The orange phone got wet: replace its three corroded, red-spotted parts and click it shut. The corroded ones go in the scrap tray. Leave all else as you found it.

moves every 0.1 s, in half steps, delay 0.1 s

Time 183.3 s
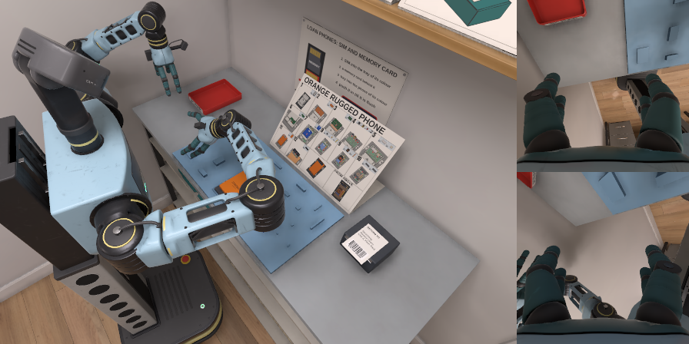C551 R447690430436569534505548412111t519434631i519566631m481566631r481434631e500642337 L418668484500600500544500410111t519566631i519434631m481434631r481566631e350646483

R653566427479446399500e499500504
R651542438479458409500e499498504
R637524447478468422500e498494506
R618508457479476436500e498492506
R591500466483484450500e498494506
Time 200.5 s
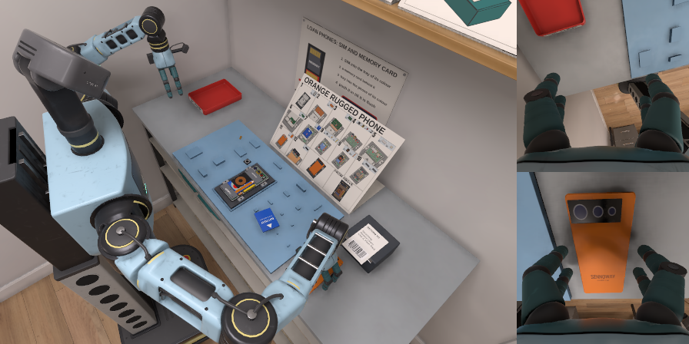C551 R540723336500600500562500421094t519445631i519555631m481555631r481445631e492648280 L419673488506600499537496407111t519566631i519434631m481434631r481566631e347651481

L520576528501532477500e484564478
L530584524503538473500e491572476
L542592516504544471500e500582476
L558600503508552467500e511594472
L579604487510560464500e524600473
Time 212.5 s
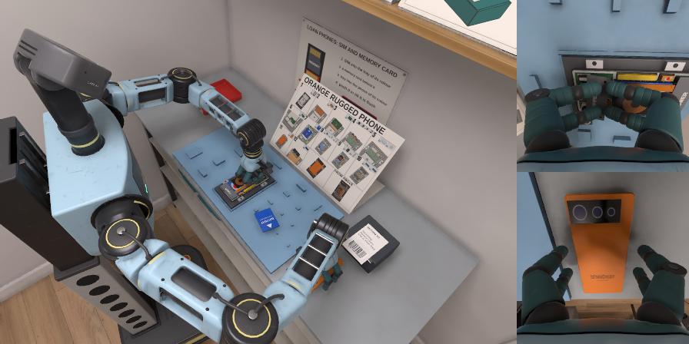C551 R540723336500600500562500421094t519445631i519555631m481555631r481445631e492648279 L495720417504600502422505438007t519512609i519489608m481488608r481511608e434659465

Lt500507500i500492501m500492501r500508501
Lt500507500
hold
hold
hold
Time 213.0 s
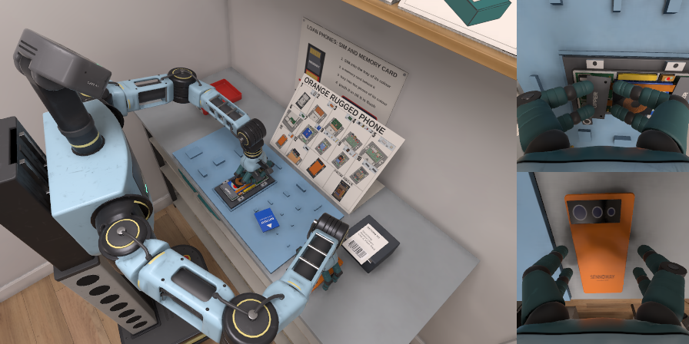C551 R540723336500600500562500421094t519445631i519555631m481555631r481445631e492648279 L495720417504600502422505438022t519519609i519481609m481481609r481519609e434659465

hold
L497496500498500506500
L497494500495500509500
hold
hold
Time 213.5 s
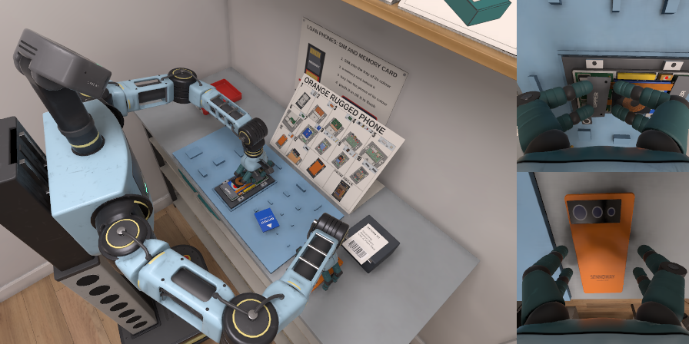C551 R540723336500600500562500421094t519445631i519555631m481555631r481445631e492648279 L495720417501600501422502438022t519519609i519481609m481480609r481519609e434659465

hold
hold
hold
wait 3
L500498503502506494500t500502500i500498500m500499500r500502500
L503498505505512488500
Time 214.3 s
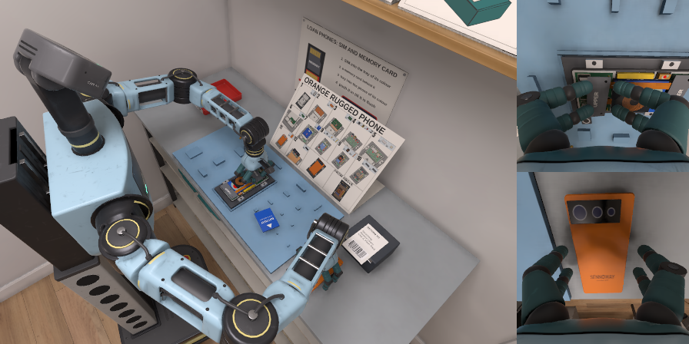C551 R540723336500600500562500421094t519445631i519555631m481555631r481445631e492648279 L495720417500600500422500438022t519519609i519481609m481480609r481519609e434659465

L503500508508516485500
L503500508509516484500m500499500
L502498507506512487500
hold
hold
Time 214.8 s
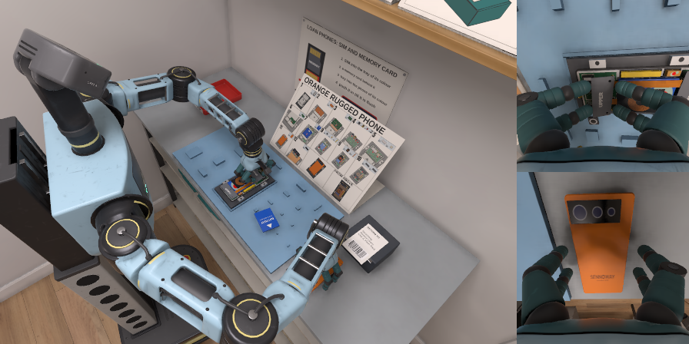C551 R540723336500600500562500421094t519445631i519555631m481555631r481445631e492648279 L496720418510599504417510446026t519521609i519479609m481479609r481521609e433658466

hold
L499500502
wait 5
L496506502503500500500
L496510502
L496510502
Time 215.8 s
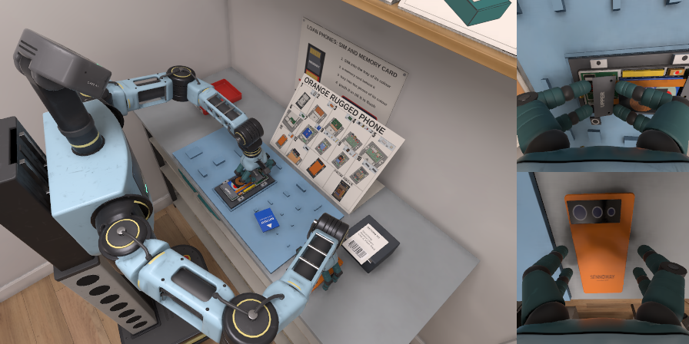C551 R540723336500600500562500421094t519445631i519555631m481555631r481445631e492648279 L496720418510599505416511446026t519521609i519479609m481479609r481521609e433659466

hold
hold
hold
hold
hold
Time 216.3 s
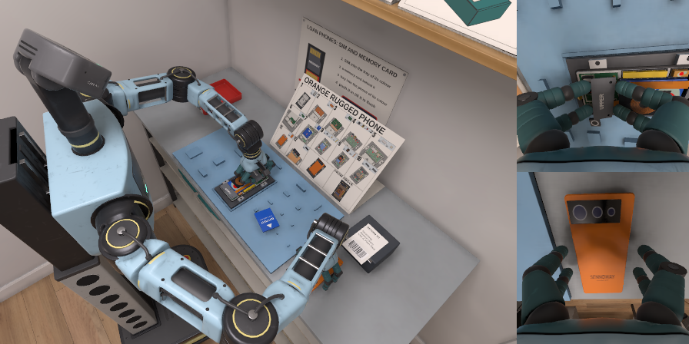C551 R540723336500600500562500421094t519445631i519555631m481555631r481445631e492648279 L496721418510599505416512446026t519521609i519479609m481479609r481521609e433659466

Lt500495500i500505500m500505500r500495500
hold
Lt500495500i500505500m500505500r500495500
L497500500t500500499i500501499m500501499r500499499
Lt500498498i500504497m500504497r500497497
Lt500496496i500507495m500507495r500494495
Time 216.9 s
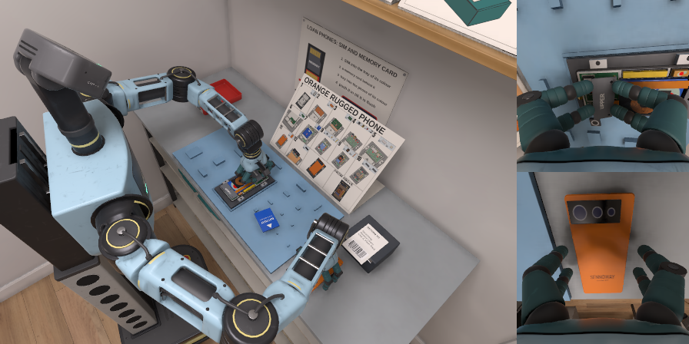C551 R540723336500600500562500421094t519445631i519555631m481555631r481445631e492648279 L496721419510599505416512446020t519518609i519481610m481481610r481518610e433659466

Lt500495497m500508495r500493495
Lm500507497
Lm500505498r500497499
Li500505498m500504499
Lt500494496
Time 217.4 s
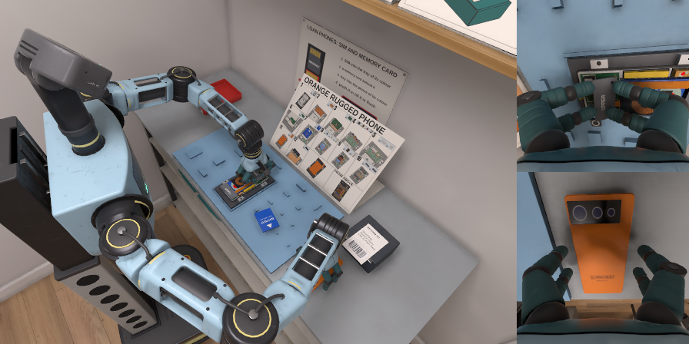C551 R540723336500600500562500421094t519445631i519555631m481555631r481445631e492648279 L496721419510599505416512446019t519518609i519483607m481484607r481511605e433659466

L496498499
L496494499
L496490499
L496486499
L497480500
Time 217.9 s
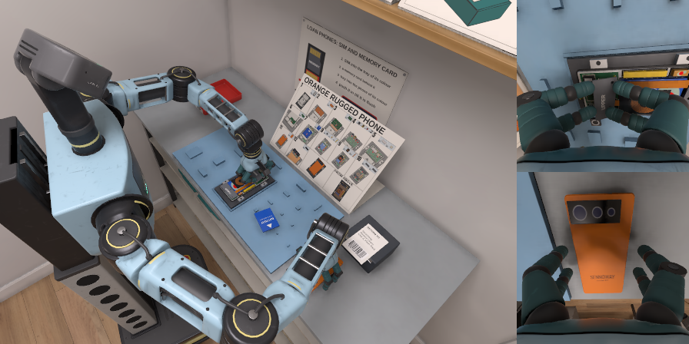C551 R540723336500600500562500421094t519445631i519555631m481555631r481445631e492648279 L496720418510599505416511446019t519519609i519483607m481485607r481511605e433658466

L497482503
hold
hold
L497496500
hold
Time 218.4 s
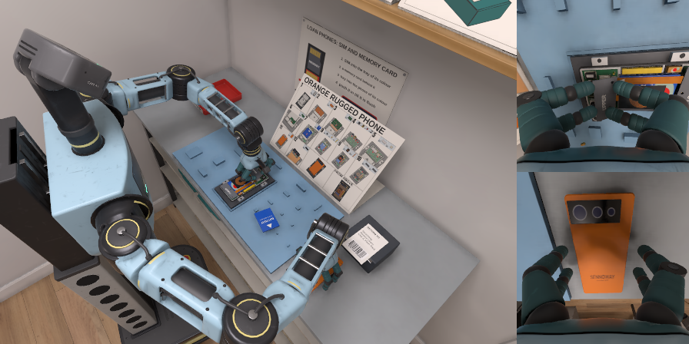C551 R540723336500600500562500421094t519445631i519555631m481555631r481445631e492648279 L496718419510599505416512446019t519519609i519483607m481485607r481511605e433658467

Lt500494495i500504499m500502499
hold
L497502500
L497506500
L497510500
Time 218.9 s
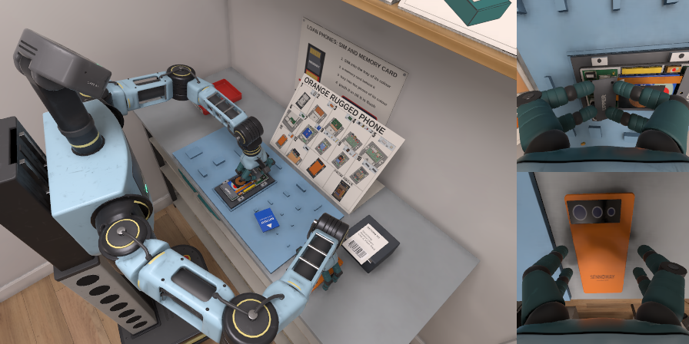C551 R540723336500600500562500421094t519445631i519555631m481555631r481445631e492648279 L496718418510599505416512446019t519519609i519483608m481485607r481511605e433657467

L499512502
L499512502
L499512502
L497510500
hold
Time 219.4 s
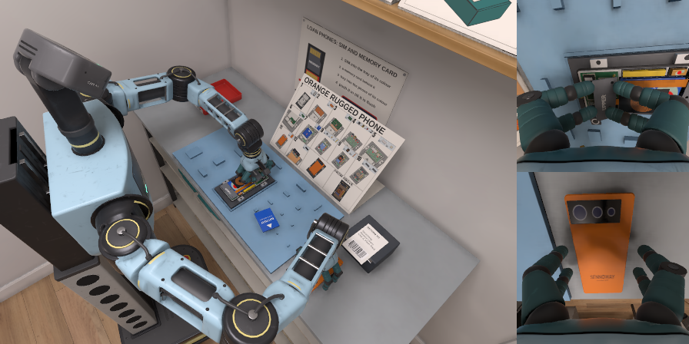C551 R540723336500600500562500421094t519445631i519555631m481555631r481445631e492648279 L496721419510599505416512446019t519519609i519483608m481485607r481511605e433659466

Lt500493495m500502500
hold
hold
Lt500497498i500502499m500501500
Lt500500501i500500499m500500499
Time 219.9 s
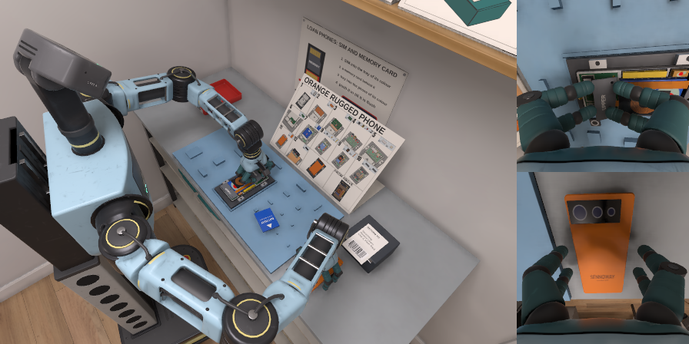C551 R540723336500600500562500421094t519445631i519555631m481555631r481445631e492648279 L496721418510599505416512446019t519519608i519483608m481484608r481511605e433659466

Lt500502500i500498500m500498499r500502500
Lt500504500i500496500m500497499r500504500
Lm500497500
Lt500502500i500498500m500496500r500506501
Li500499500m500497501r500506502
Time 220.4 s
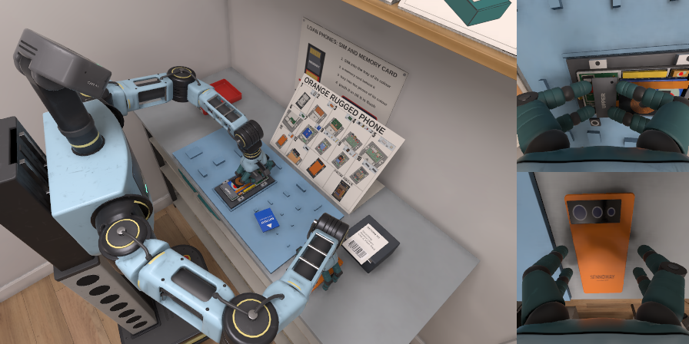C551 R540723336500600500562500421094t519445631i519555631m481555631r481445631e492648279 L496721418510599505416512446027t519523609i519479608m481481608r481515606e433659466

Lt500499500r500506503
Li500499501m500498501
Lr500503502
hold
hold
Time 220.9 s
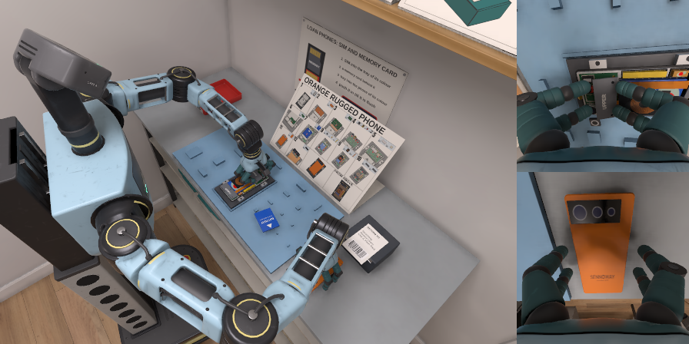C551 R540723336500600500562500421094t519445631i519555631m481555631r481445631e492648279 L496721418510599505416512446027t519522609i519478609m481478609r481521609e433659466

hold
L499496502
L499494502
L499492502
L497492500
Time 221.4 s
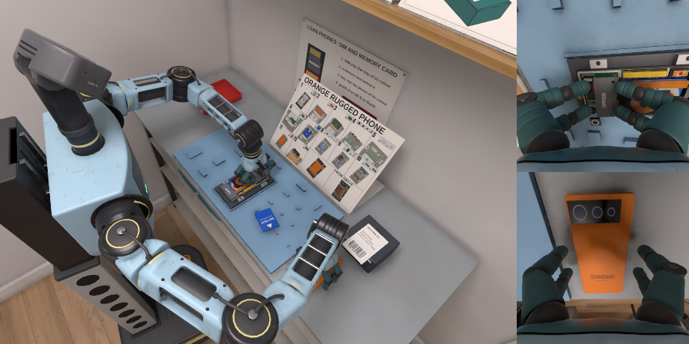C551 R540723336500600500562500421094t519445631i519555631m481555631r481445631e492648279 L496720418510599505416512446027t519522609i519478609m481478609r481521609e433659466

L496492502
hold
hold
L497496500
hold
hold
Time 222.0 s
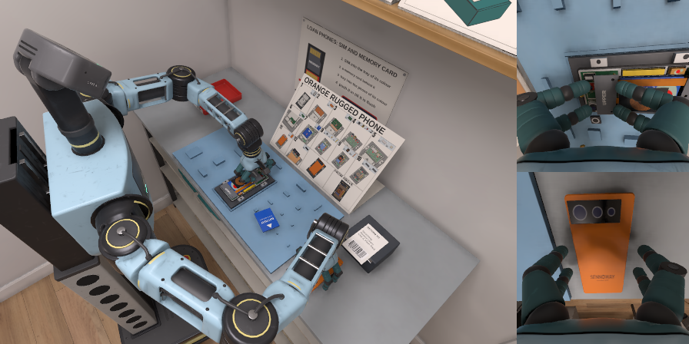C551 R540723336500600500562500421094t519445631i519555631m481555631r481445631e492648279 L496719419510599505416512446027t519522609i519478609m481478609r481521609e433658466

hold
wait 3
L496500499495496496500
L494500498491494495500
L494500498491494495500
hold
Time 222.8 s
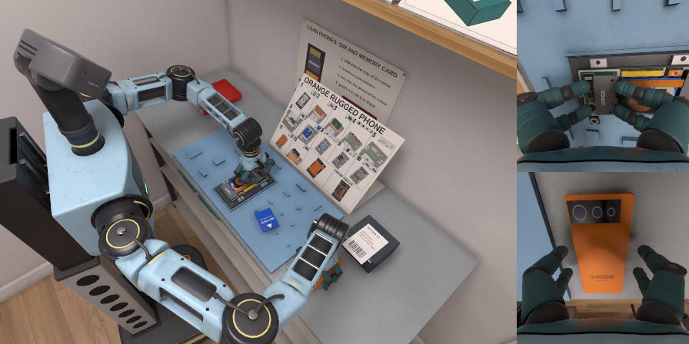C551 R540723336500600500562500421094t519445631i519555631m481555631r481445631e492648279 L496719418512599503418511444027t519522609i519478609m481478609r481521609e432659468

hold
hold
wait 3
L496506499499500502500
L496512499496500502500
L497514497
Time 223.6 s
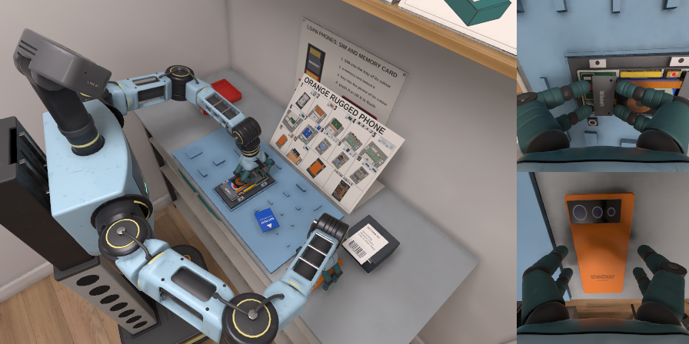C551 R540723336500600500562500421094t519445631i519555631m481555631r481445631e492648279 L496720418512599501418511443027t519522609i519478609m481478609r481521609e432659468

L497508500496500502500
hold
hold
hold
Lt500495500i500505500m500505500r500496500
hold
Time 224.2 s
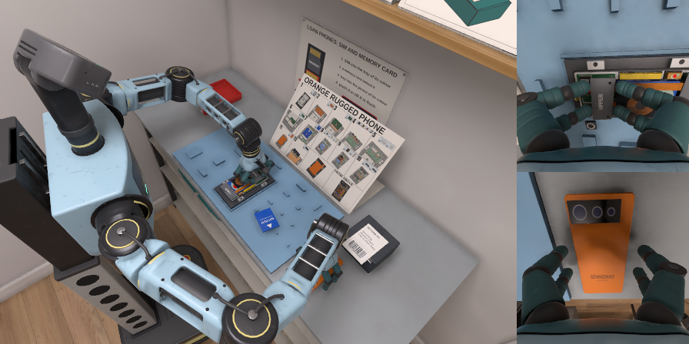C551 R540723336500600500562500421094t519445631i519555631m481555631r481445631e492648279 L495721418511599499418509443027t519522609i519478609m481478609r481521609e431660468

Lt500495500i500505500r500496500
Lt500496500i500505500r500496500
Lt500499499i500502498r500499499
Lt500498498i500504497m500504498r500497498
Li500504497r500497498
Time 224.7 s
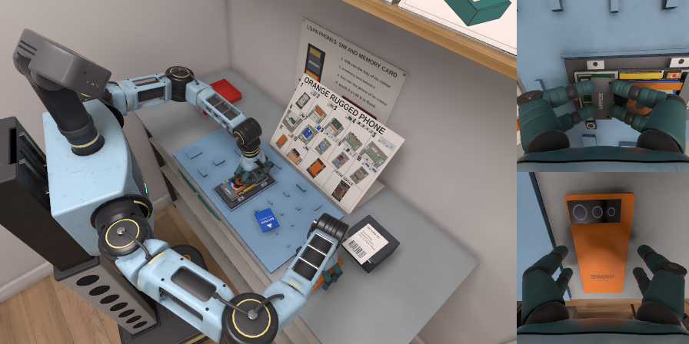C551 R540723336500600500562500421094t519445631i519555631m481555631r481445631e492648279 L495721418511599499418509443017t519517609i519483609m481482609r481517608e431660468

Lt500496498i500506497m500506497r500495498
Lt500495498r500494497
Li500507497m500506498r500493497
Lt500495497i500508496m500507497r500493496
hold
L499498502
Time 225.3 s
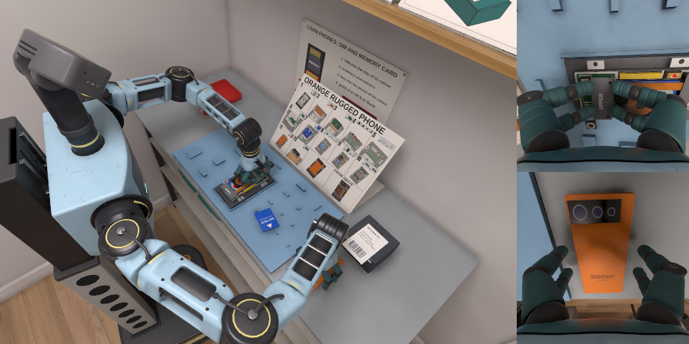C551 R540723336500600500562500421094t519445631i519555631m481555631r481445631e492648279 L495721418511599499418509443017t519517609i519483609m481483608r481517608e431660468

L499494502
L499490502
L497482500
L497480500
L497482500
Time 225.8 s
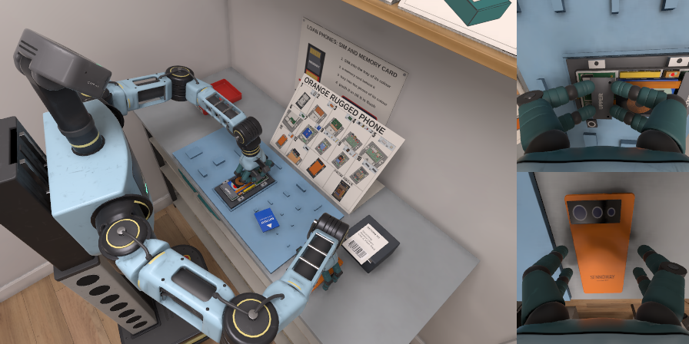C551 R540723336500600500562500421094t519445631i519555631m481555631r481445631e492648279 L495719418511599499418509443017t519517609i519483609m481483609r481517608e431659468

hold
hold
hold
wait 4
L492484506
L483470517502498501500
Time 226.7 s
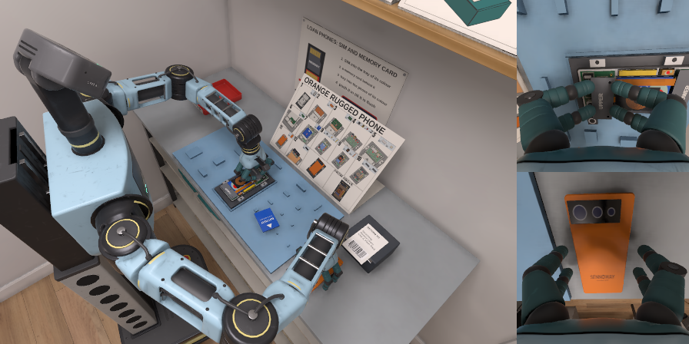C551 R540723336500600500562500421094t519445631i519555631m481555631r481445631e492648279 L496718418511599499418509443017t519517609i519483609m481483609r481517608e431659468

L464470538500498503500
L444478557500496506500
L423490581499496507500
L410496596501496508500
L402498605499496510500
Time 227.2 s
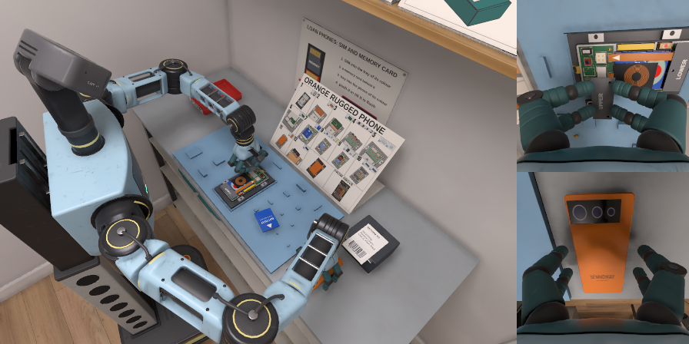C551 R540723336500600500562500421094t519445631i519555631m481555631r481445631e492648279 L487714427509600500419507442017t519517609i519483609m481483609r481517608e421656478

L399500608499496510500
L400500607499496510500
L406502601499496510500
L417510585499496510500
L435522568501496508500
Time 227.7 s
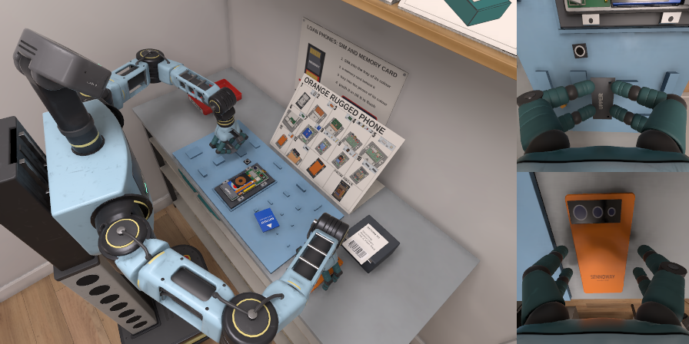C551 R540723336500600500562500421094t519445631i519555631m481555631r481445631e492648279 L469714448504600499420503439017t519517609i519483609m481483609r481517608e399654488

L455542545
L472560529
L485564514
L492556506
L496542502
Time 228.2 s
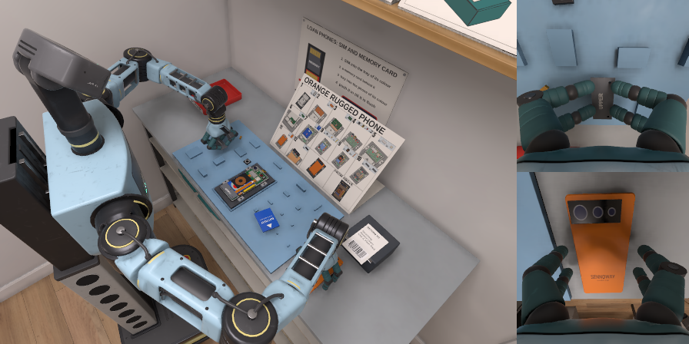C551 R540723336500600500562500421094t519445631i519555631m481555631r481445631e492648280 L462722455501600499421500438017t519517609i519483609m481483609r481517608e393656489

L497530500500500500500
hold
hold
hold
hold
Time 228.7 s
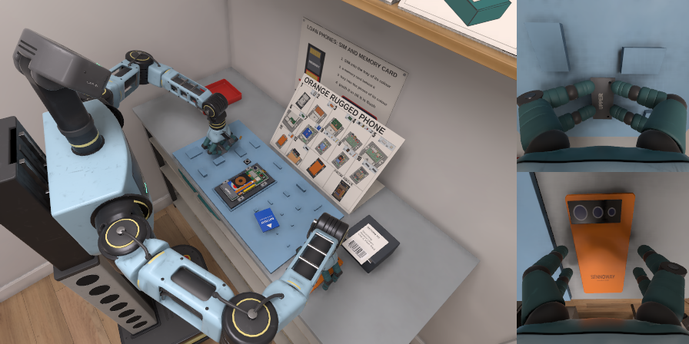C551 R540723336500600500562500421094t519445631i519555631m481555631r481445631e492648280 L462728456501600499421500438017t519517609i519483609m481483609r481517608e394658489

Lt500498499i500504497m500504498r500497498
Lt500500501i500501500m500501500r500501500
Lt500502500i500498500m500498500r500502500
Lt500502500i500497500m500497500r500502500
hold
Lt500501500m500499500
